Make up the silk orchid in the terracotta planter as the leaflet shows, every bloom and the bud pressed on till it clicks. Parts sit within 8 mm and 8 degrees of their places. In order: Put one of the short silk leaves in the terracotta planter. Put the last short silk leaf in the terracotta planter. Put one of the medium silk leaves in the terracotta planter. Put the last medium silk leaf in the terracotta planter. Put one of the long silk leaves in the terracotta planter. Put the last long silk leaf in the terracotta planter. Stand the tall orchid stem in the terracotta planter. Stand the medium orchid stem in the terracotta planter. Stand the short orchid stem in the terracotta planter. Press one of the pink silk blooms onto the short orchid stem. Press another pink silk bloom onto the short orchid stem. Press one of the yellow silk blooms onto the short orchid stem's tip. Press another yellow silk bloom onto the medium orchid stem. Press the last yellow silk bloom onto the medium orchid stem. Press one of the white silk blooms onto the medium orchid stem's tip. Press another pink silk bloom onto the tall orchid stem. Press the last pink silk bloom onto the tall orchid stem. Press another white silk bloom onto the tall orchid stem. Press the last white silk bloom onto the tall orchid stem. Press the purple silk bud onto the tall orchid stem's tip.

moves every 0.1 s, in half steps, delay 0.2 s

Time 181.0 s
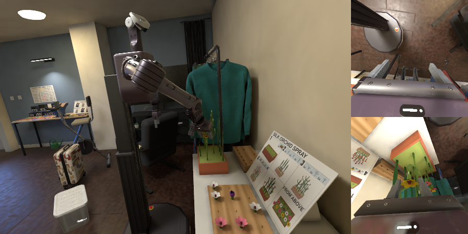C514 R535593483533582547418500557047e476499395 L447604611500600500504500600110e426468643

R497504499
R497506499
hold
R498502501
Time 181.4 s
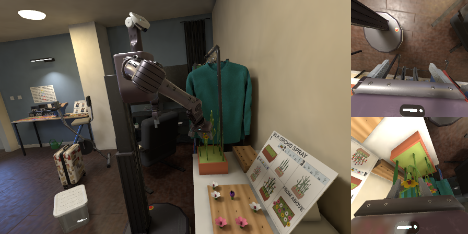C514 R535594483533582547418500557047e476500395 L447604611500600500504500600110e426468643

hold
hold
hold
R497506495
R498512492
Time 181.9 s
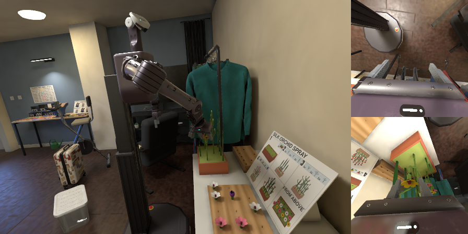C514 R535594483533582547418500557047e476500395 L447604611500600500504500600110e426468643

R498516492
R496520491
R496524491
R495526494
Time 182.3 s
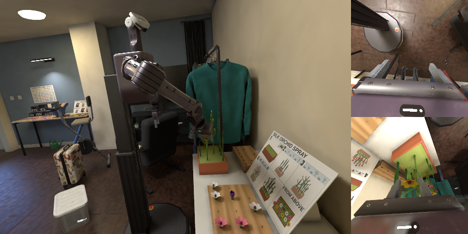C514 R535596482533581547418501557047e475501395 L447604611500600500504500600110e426468643

hold
R496522497
R496514502
R495504504
